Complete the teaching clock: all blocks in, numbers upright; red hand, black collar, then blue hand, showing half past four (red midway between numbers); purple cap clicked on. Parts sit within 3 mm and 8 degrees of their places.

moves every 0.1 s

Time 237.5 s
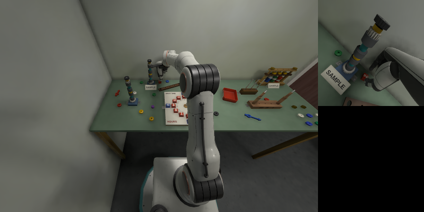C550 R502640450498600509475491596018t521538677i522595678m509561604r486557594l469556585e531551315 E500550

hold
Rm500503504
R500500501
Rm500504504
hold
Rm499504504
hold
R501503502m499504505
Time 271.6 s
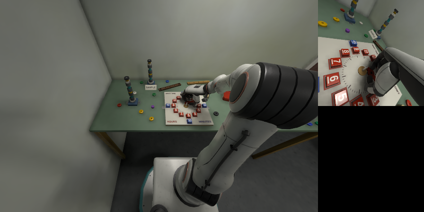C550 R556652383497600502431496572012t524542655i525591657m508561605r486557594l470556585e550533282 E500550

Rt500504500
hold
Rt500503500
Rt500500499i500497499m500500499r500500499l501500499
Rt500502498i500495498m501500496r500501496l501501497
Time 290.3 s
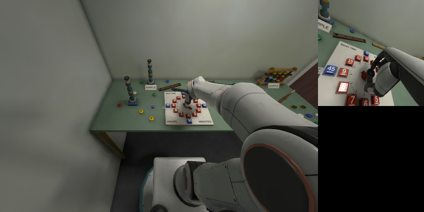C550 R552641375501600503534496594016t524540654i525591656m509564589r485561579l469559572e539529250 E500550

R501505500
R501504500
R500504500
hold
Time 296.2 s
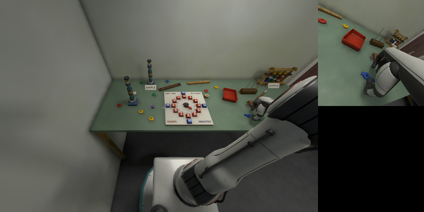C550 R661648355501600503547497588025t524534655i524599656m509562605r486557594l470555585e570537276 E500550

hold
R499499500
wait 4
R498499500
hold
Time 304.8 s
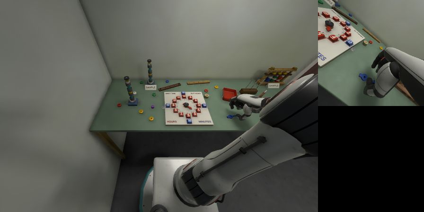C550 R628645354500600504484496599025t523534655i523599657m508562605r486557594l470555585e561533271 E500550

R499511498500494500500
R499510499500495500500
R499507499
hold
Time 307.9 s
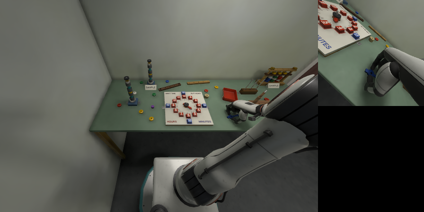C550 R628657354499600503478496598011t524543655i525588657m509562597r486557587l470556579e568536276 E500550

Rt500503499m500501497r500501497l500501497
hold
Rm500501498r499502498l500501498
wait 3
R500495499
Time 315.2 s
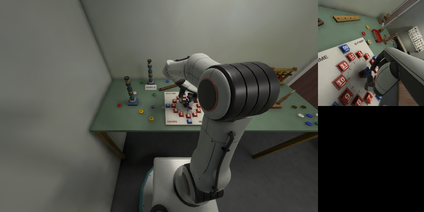C550 R552641373505597475597501525010t524544655i525587657m509564589r486561580l469559572e535533284 E500550

R500504499
hold
hold
R500499499i501492497
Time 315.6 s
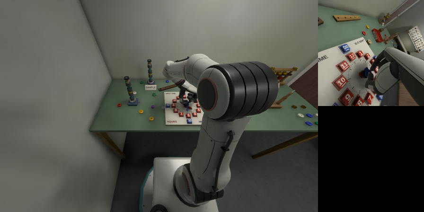C550 R552642374505597475597501525002t525551652i525585657m509564589r486561580l469559572e535533285 E500550

hold
Rt500501500i501493497
Rt500501500i501493497
hold
hold
hold
hold
hold
hold
hold
hold
hold
hold
hold
hold
hold
hold
hold
hold
Rl500501500
hold
hold
Rr500500499
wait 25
Rt500499500i501495497m500500501r500500501l500499501
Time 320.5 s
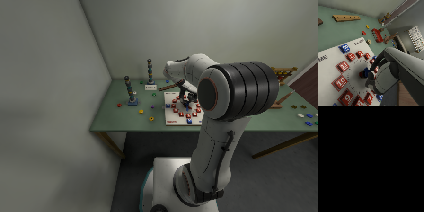C550 R552642374505597475597501524000t525553652i525584657m509564589r486561579l468560572e535533285 E500550

Rt499493502i500502499m500499506r500500504l501497503
Rt499485503i499511500m500501510r500497511l502496508
Rt499483503i498515500m500498514r500498508l501498507
Rl501499505
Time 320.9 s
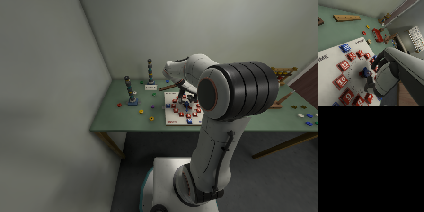C550 R552642373505597475597501525021t524537655i524596656m509563602r486558589l469556580e535533285 E500550

Rr500500503l500500502
Rm500500502r500500503l501500502
Rl501500502
Rr500499502l501500502
Rr500499502l500500502
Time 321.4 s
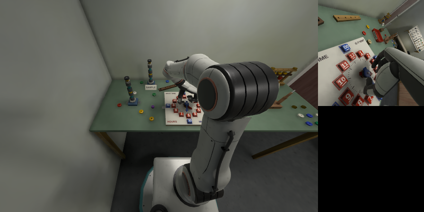C550 R552642373505597475597501525025t524534655i523599656m509562605r486558593l470556583e535533285 E500550

hold
Rl500499502
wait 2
R501500497502502500500
R502500494503504500500
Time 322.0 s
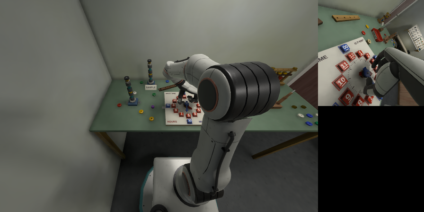C550 R552642373505597476597501523025t524534655i523599656m509562605r486557593l469555585e535533284 E500550

R502500492504504501500
R502500492505505501500
R502499493505505501500
R502500493505505500500
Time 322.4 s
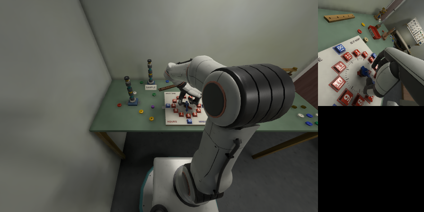C550 R553642370502599483599501516025t524534655i523599656m509562605r486557593l469555585e536532280 E500550

R502500493505505500500
R501500492504505500500
R501500492504505501500
R501500492504505501500
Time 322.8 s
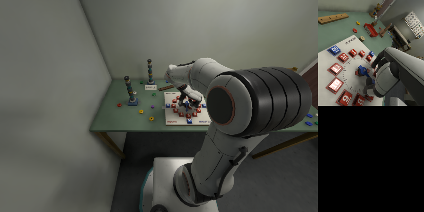C550 R553643368500600490600501508025t524534655i523599656m509562605r486557593l469555585e536531276 E500550

R502500493505505500500
R502501494505505500500
R501502494504506500500
R501504494504505500500
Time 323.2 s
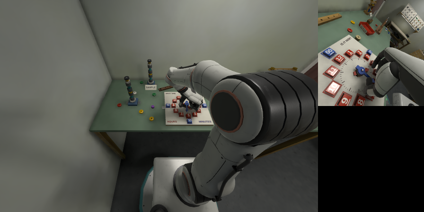C550 R553643365500600497600500500025t524534655i523599656m509562605r486557593l469555585e537530273 E500550

R501506494503503500500
R502508493502502500500
R503506496
R504502499
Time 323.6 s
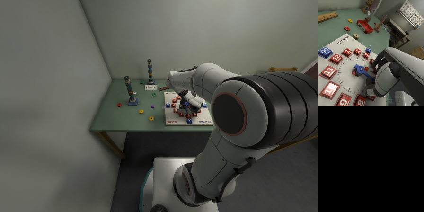C550 R554646364500600500600500497025t524534655i523599656m509562605r486557593l469555585e537530272 E500550

R505500500
R505499499
R504499499
R503499499
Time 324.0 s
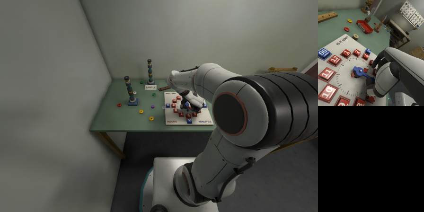C550 R556646364499600500600501497025t524534655i523599656m509562605r486557593l469555585e537530271 E500550

hold
R502500499
R501500500
hold
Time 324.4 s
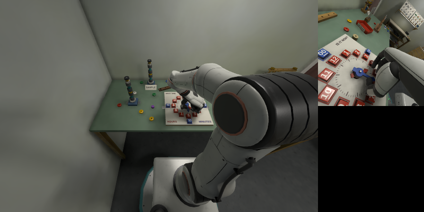C550 R556646364500600500600500497025t524534655i523599656m509562605r486557593l469555585e537530271 E500550

hold
hold
R498497499t500502500i500499500
R496494499t500506498i501495498m500500498r500500499l501501498
R496489500t500503500i500498500m500500501r500500501l501500500
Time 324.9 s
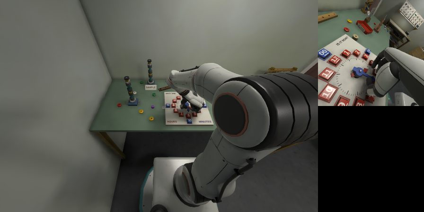C550 R556646364500600500600500497024t524535655i524599656m509562605r486557593l469555585e537530271 E500550

R495484500500499500500t500504499i500496499m500500499r500500499l501500499
R483479502500494500500t501508498i501493498m500500496r500500496l500501497
R470478505500488499500t500500499i500498500m500501500r500499500l500501500
R460484507500485499500t500497501i500502501m500500502r500500502l500500501
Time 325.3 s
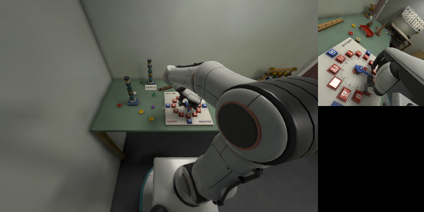C550 R548637365501600500600499506013t524543653i525592655m509562602r486557591l470556582e537529267 E500550

R457492507500483500500i499504502m500500503
R455496508500482500500
R456498507500482500500
R456499507500482501500
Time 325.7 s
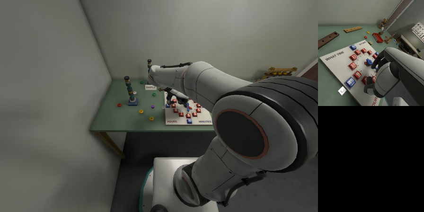C550 R529634368503600500595497532020t524537655i524596656m509562605r486557594l470556584e536529266 E500550

R456500507500482501500
R455502508501482501500
R457504507501483501500
R460507507500484501500
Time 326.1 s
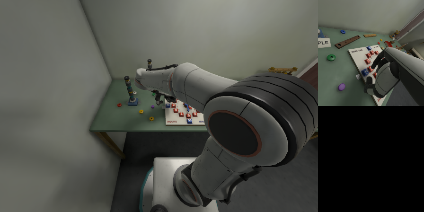C550 R512635371503600501585497553020t524537655i524596657m509562605r486557594l470555584e533530269 E500550

R463510507500485501500
R469512506501487501500
R473512505501488502500
R478513503501490502500
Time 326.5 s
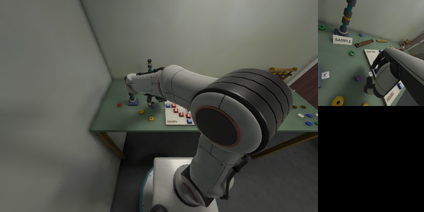C550 R495640374503600502570496571020t524537655i524596657m509562605r486557594l470555584e529531272 E500550

R485513502501493501500
R491513502500495501500
R496510501500497501500
R499505500
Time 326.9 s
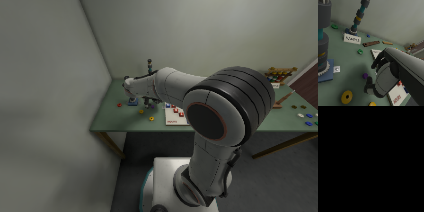C550 R490645375503600502564496576020t524537655i524596657m509562605r486557594l470555584e526532275 E500550

hold
hold
hold
hold
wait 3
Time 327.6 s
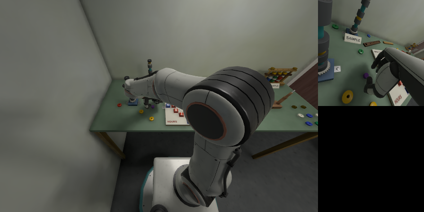C550 R489646375502600503564496577020t524537655i524596657m509562605r486557594l470555584e526532275 E500550

R501509500
R501518500
R502521499
R501515499
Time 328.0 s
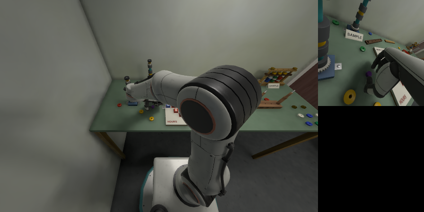C550 R490653375503600502564497577020t524537655i524596657m509562605r486557594l470555584e524532277 E500550

R501509499
hold
hold
hold
Rt500506500i500497500
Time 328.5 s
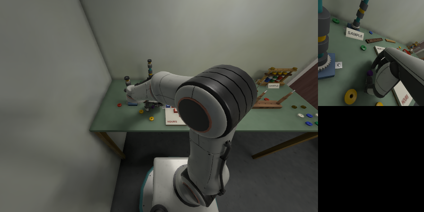C550 R489655375502600503564497577020t524537655i524596657m509562605r486557594l470555584e524533278 E500550

Rt501508500i501495500
Rt500507500
Rt500502500i500495500
Ri500495500
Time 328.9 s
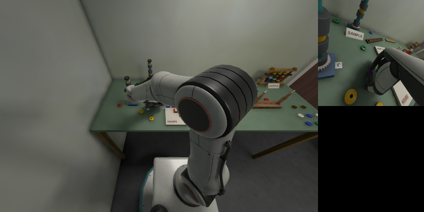C550 R489655375502600503564497577010t524544655i525590657m509562605r486557594l470555584e524533278 E500550

Ri500495500
Rt500502500i501495500m500500501
Rt500504500i501495500
Rt500504500i501495500
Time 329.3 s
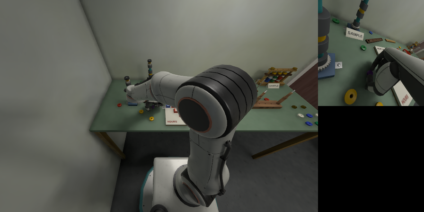C550 R489655375502600503564497577006t524546655i526585657m509562605r486557594l470555584e524533278 E500550

Rt500502499i500497499
Rt501503498i501496498m500500498r500500498l500500498
Rt501504497i501495497m500500496r500500496l500500497
Rt501505498l500501497
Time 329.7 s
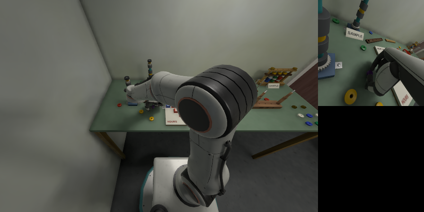C550 R489654375502600503564497577006t524546654i526584657m509562603r486557591l470556582e524533278 E500550

Rm500500497r500500497
Rm500500498
Rl501500499
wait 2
R501496500m500500499r499501499l500500499
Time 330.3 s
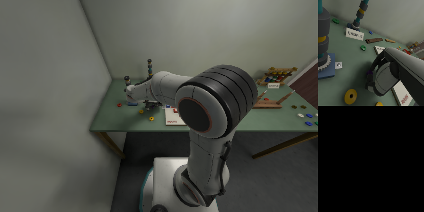C550 R489654375502600502564497577006t524546655i526584657m509562600r486557589l470556580e524533278 E500550

R501491500
R503481500
R507474499500502500500
R520470499500506500500t501506498i501494498m500500499r500500499l501500499
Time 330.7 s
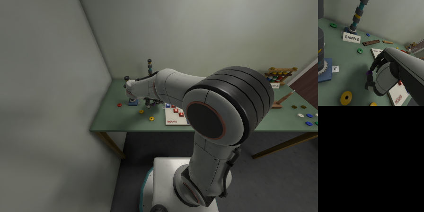C550 R492646375502600503566496575005t524546655i526584657m509562599r486558588l469556580e527532275 E500550

R534470499500511500500
R543474499500514500500t501508497i501493497m500501498r500501498
R547479499500515500500
R549485499500516499500t501510496i501491496m500500498r500501498l500501498
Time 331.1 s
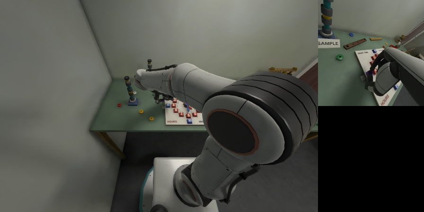C550 R511635375502600502580497560006t525546655i526584657m509563597r486559587l470557579e533530269 E500550

R551490499499516499500
R552494499499516499500t501511496i501490496m500500498r500501498
R552495499500517499500
R549495499500516499500t501512495i502489495m500501498r500501498l501500499
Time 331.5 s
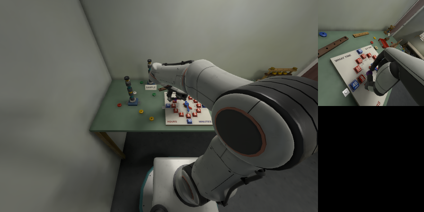C550 R532632375502600501592498539005t525546655i525584657m509562595r486559585l469558577e536529267 E500550

R547496499500515498500
R542498499500513498500t501513494i502488493m500500498l500500498
R536501499500511498500
R526507499500509499500t502514494i503487493m500500498r499500498l500501499
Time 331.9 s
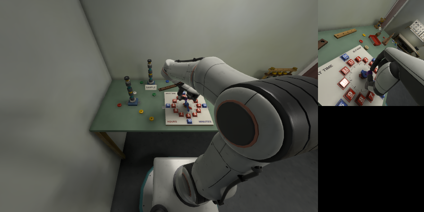C550 R548632374502600501597498523006t525546655i525584657m509563594r486560584l469558575e537530268 E500550

R516514500500506499500
R508516500t502515493i503486492m500501498r500501498l501501499
R503513499
R501507499t501516492i502484491r500501498l501500499
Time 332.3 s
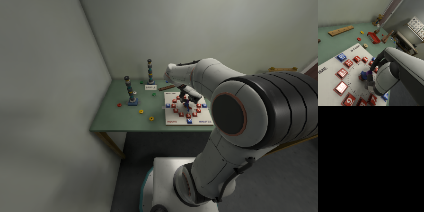C550 R552638374503600500598497518006t525546655i526584657m509564591r486560582l469559574e537530272 E500550

hold
Rt501518491m500500498l500501499
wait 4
Ri503483491r500501498l500500499
hold
hold
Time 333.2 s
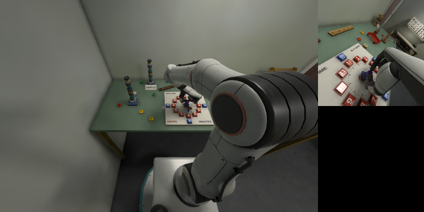C550 R552638374503600500598497518006t525546655i525584657m509564589r486561580l469560572e537530272 E500550

R500501499
R499504499
R499505500
R500504500
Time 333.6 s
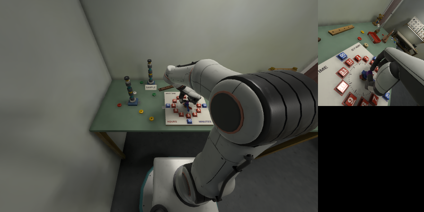C550 R552640374503600500598497518006t524546655i525584657m509564589r486561579l468560572e537530273 E500550

R501503499
R501503499
hold
hold
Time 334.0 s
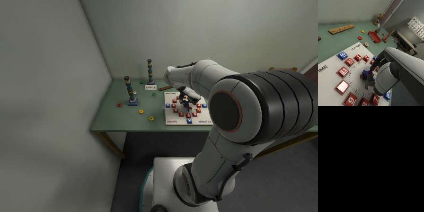C550 R552641374503600500598497518006t524546655i525584657m509564589r486561579l468560572e537530273 E500550

hold
R500503499
R500505499
R501506500
R501509500
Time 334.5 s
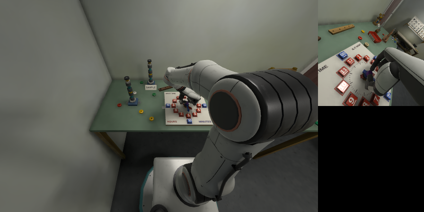C550 R552642375503600501598497518006t524546655i525584657m509564589r486561579l468560572e537530274 E500550

R501511499
R501513499
R501515499
R501517499
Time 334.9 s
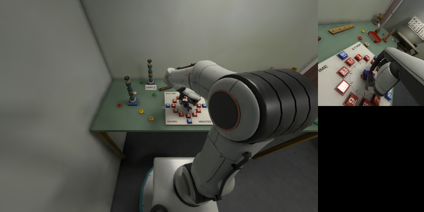C550 R552643375503600502598497518007t524545653i525584656m509564589r486561579l468560572e536530274 E500550

hold
hold
hold
R500511499
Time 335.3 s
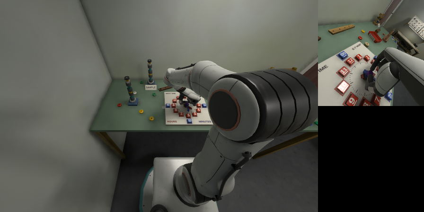C550 R552643375503600502598497518007t523545653i526584655m509564589r486561579l468560572e537530274 E500550

R500506499
R500502499
R500498499
R500498499
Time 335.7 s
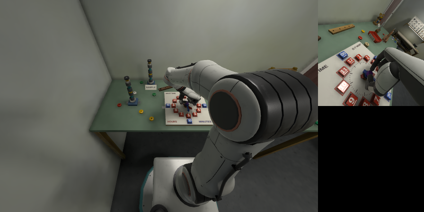C550 R552642374503600501598497518006t523546655i525584657m509564589r486561579l468560572e536530273 E500550

hold
hold
R501498499
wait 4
Rt502509496i502491495
R501499499t500500499i500499500
Rt500499500i500501500
Rt500498500i500502500
R500500499t500497500i500503500
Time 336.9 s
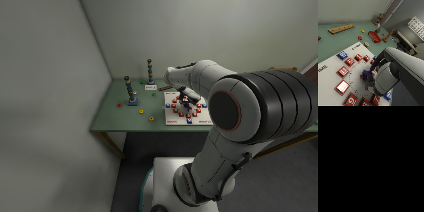C550 R552642374503600500598497518008t524545655i525585657m509564589r486561579l468560572e536530274 E500550

Rt500497500i500504500
Rt500493500i499509500m500499506r500498505l501498504
Rt500493500i499510499m500498510
Rt500495500m500497511r500497510l501497508
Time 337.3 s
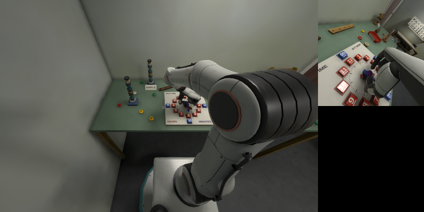C550 R552642374503600500598497518019t523538655i524594657m509562597r486559584l469558576e536530274 E500550

Rm500500508r500499506l500499505
Rm500500506r500500505l501499503
Rr500500503l501500502
Rr500500503l501500502
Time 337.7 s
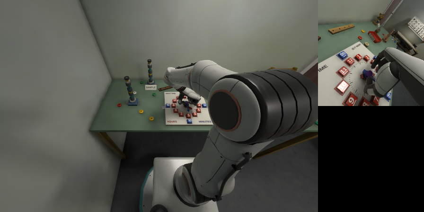C550 R552642374503600500598497518021t523536655i524596656m509561604r486558590l469556581e536530274 E500550

Rm499500501r500500503l500500502
R501498500t500501500r500499502l500500502
R501490499r500499502l500500502
R503480498500501500500l501500502
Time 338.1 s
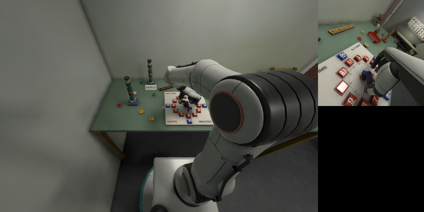C550 R552639374503600500598497518020t524537655i524596656m508561605r486557593l469556583e537530273 E500550

R513473493500504500500
R524470488500507500500l501499501
R533473483500509501500
R539477480500511501500
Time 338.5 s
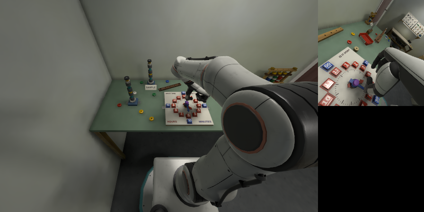C550 R563627369502600501600498507020t524537655i524596656m508561605r486557594l470555584e539529265 E500550

R541480479499511501500
R541480479499511500500
R538482481500511500500
R535484482500510500500
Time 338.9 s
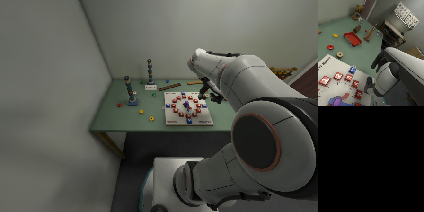C550 R578620361500600501600500492020t524537655i524596656m508561605r486557594l470555585e540529259 E500550

R532485484499509499500
R527487487499508499500
R523489489499506499500
R520491490500505499500
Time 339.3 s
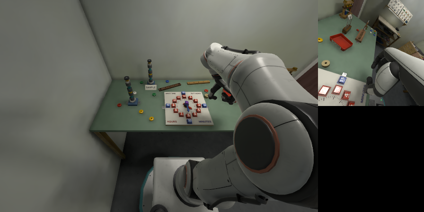C550 R592614354500600500598500480020t524537655i524596656m508561605r486557594l470555585e539529257 E500550

R515493492500504500500
R510495495499503500500
R505497498499502499500
R501499499
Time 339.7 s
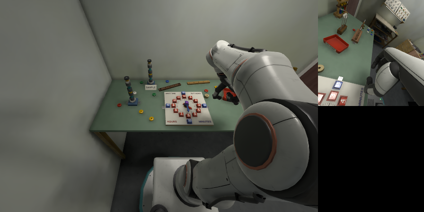C550 R595612353500600500597500476020t524537655i524596656m508561605r486557594l470555585e539529257 E500550

hold
hold
R500500500
hold
